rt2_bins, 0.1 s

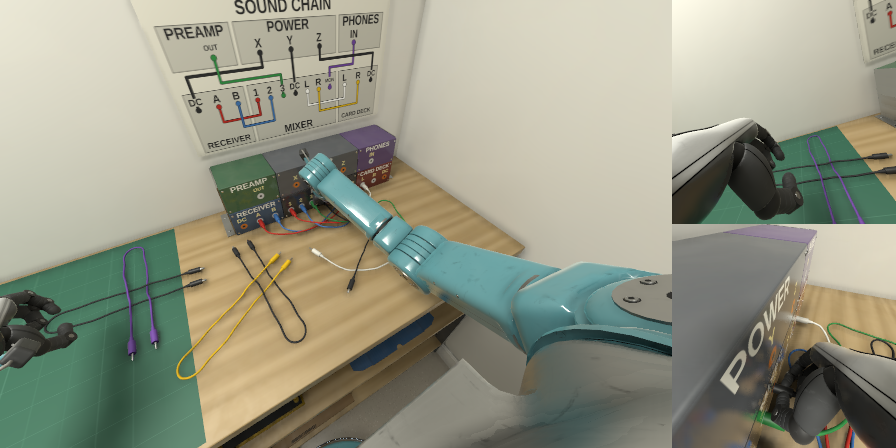R 673 -309 15, 53 22 -82, -12 -94 -33, 0, tips 16 36 106, 19 56 108, 7 45 63. L 525 242 119, 38 -28 -88, -90 -32 -29, 12, tips 17 -28 107, 17 -66 108, 6 -44 74. Base. Head -31 45. Camera 151 -42 512, 61 -36 -71, -52 -86 0

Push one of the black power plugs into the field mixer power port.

0 128 128 131 129 128 128 255 128 127 128 128 128 128 128 128 128 128 128 128 128 128 128 224 128 128 128 128 128 128 128 128 128 128 128 128 128 128
